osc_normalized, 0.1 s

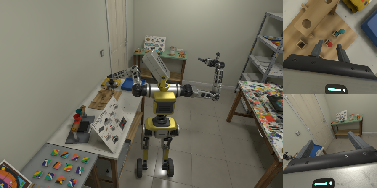R 361 -441 1326, 94 33 -9, 31 -94 -13, 110. L 483 520 891, 39 13 -91, 31 -95 0, 45. Base. Camera -1187 247 1929, 83 -4 -55, -3 -100 3

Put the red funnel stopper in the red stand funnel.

[0.000, 0.000, 0.000, 0.000, 0.000, 0.000, -1.00, 0.001, -0.003, -0.008, 0.000, 0.000, 0.000, 0.17, 0.000, 0.000, 0.000]
